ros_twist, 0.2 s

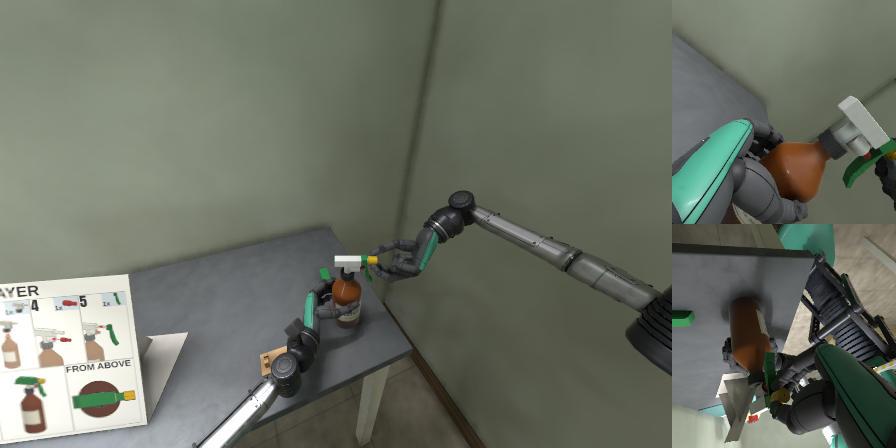R 496 -58 1079, -5 100 -8, -59 -9 -80, 12, tips 15 33 124, 24 57 125, 7 62 125, -11 43 56, -22 42 51. L 489 12 968, 57 -82 -8, -82 -57 0, 66, tips 15 -4 125, 21 -85 125, 5 -86 125, -13 -86 122, -27 -82 109. Base. Camera 100 6 1445, 82 6 -56, 7 -100 0

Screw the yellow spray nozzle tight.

right_twist: {linear: {x: 0.000, y: 0.000, z: 0.000}, angular: {x: 0.00, y: 0.00, z: 0.00}}
right_gripper: {position: 0.017}
right_thumb: {thumb_x: 0.002, thumb_y: -0.024, thumb_z: 0.003}
right_index: {index_x: 0.002, index_y: 0.019, index_z: 0.004}
right_middle: {middle_x: 0.000, middle_y: 0.021, middle_z: 0.004}
right_ring: {ring_x: 0.000, ring_y: 0.000, ring_z: 0.000}
right_little: {little_x: 0.000, little_y: 0.000, little_z: 0.000}
left_twist: {linear: {x: 0.000, y: 0.000, z: 0.000}, angular: {x: 0.00, y: 0.00, z: 0.00}}
left_gripper: {position: 0.051}
left_thumb: {thumb_x: 0.000, thumb_y: 0.000, thumb_z: 0.000}
left_index: {index_x: 0.000, index_y: 0.000, index_z: 0.000}
left_middle: {middle_x: 0.000, middle_y: 0.000, middle_z: 0.000}
left_ring: {ring_x: 0.000, ring_y: 0.000, ring_z: 0.000}
left_little: {little_x: 0.000, little_y: 0.000, little_z: 0.000}
cmd_vel: {linear: {x: 0.000, y: 0.000}, angular: {z: 0.00}}
